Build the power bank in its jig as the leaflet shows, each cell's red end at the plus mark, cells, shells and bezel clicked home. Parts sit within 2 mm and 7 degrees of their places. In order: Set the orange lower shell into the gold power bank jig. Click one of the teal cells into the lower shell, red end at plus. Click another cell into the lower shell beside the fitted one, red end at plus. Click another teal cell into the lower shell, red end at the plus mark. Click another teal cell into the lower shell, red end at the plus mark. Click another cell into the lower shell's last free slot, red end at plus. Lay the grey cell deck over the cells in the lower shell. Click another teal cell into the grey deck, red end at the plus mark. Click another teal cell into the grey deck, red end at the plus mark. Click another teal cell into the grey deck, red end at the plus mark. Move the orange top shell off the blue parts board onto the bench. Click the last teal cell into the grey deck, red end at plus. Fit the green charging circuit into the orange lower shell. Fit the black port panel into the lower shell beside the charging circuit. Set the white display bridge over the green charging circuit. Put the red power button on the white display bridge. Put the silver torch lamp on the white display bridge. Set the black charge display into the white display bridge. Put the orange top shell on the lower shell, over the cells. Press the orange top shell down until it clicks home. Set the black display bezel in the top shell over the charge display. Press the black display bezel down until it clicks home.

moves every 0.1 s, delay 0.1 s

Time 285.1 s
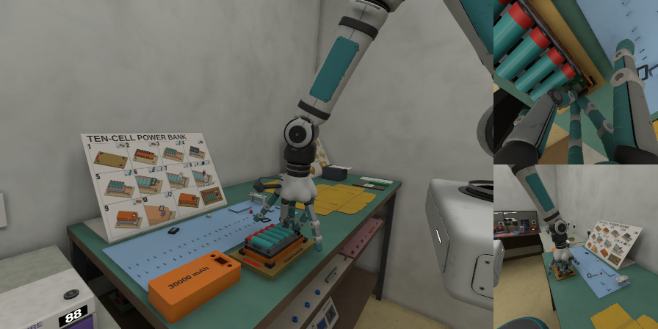C509 R533565403499599511567492574002t500491646i595469643m506507648r494507648l410471645e576416363

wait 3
Rt500503499i502499499m497497498r503497498
Rt500501500i501500500m500499500r500499500
Rt500499500m500501500r500501500
Rr500501499
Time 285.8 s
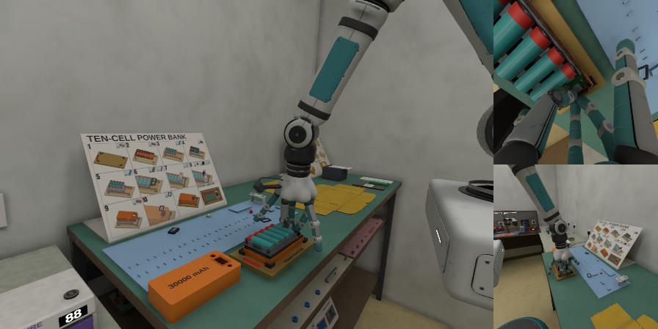C509 R533565403499599511567492574004t500490647i595469644m507508649r493508649l410471645e576416363

Rt500499499m500501499r500501499
Rt500499499i502499499m501501499r499501499l498500499
Rt500495499i505498496m503504499r497504499l495498497
Rt500495500i510496493m502504499r498503499l487496492
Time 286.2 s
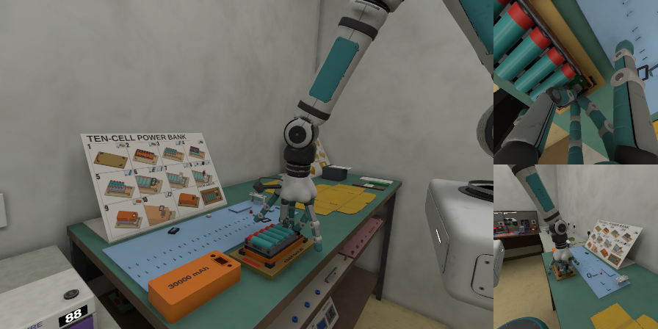C509 R533565403499599511567492574007t500489646i595470644m508509648r492509648l410471645e576416363

Rt500497501i513496491l484495490
Rt500500501r500501500l486495490
Ri506498495l489496491
Rm499500500
